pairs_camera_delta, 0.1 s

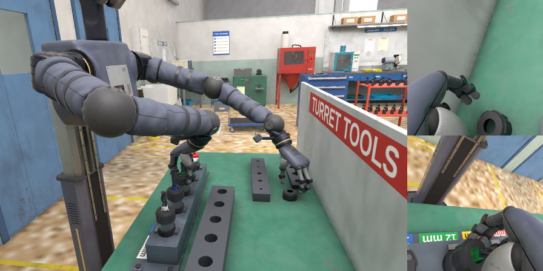R -69 135 857, 3 96 28, -71 -18 68, 43, tips 15 16 125, 24 74 126, 6 74 126, -10 41 57, -22 41 52. L 308 172 917, 4 96 29, -56 -22 80, 66, tips 15 -6 124, 23 -87 126, 6 -87 126, -10 -40 66, -22 -39 59. Base. Camera 494, -4 -96 -29

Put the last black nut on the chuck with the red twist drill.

R: position x=+2 y=+0 z=+0 rotation rx=+1.2 ry=+24.2 rz=+6.7 grip=-15 thumb thumb_x=+1 thumb_y=+21 thumb_z=-4 index index_x=-1 index_y=-11 index_z=-2 middle middle_x=+0 middle_y=-11 middle_z=-3 ring ring_x=+0 ring_y=+0 ring_z=+0 little little_x=+0 little_y=+0 little_z=-1 | L: position x=+0 y=+0 z=+0 rotation rx=+0.0 ry=+0.0 rz=+0.0 grip=-1 thumb thumb_x=+0 thumb_y=+0 thumb_z=+0 index index_x=+0 index_y=+0 index_z=+0 middle middle_x=+0 middle_y=+0 middle_z=+0 ring ring_x=+0 ring_y=+0 ring_z=+0 little little_x=+1 little_y=-1 little_z=-1 | base forward=+0 left=+0 turn_left=+0.0
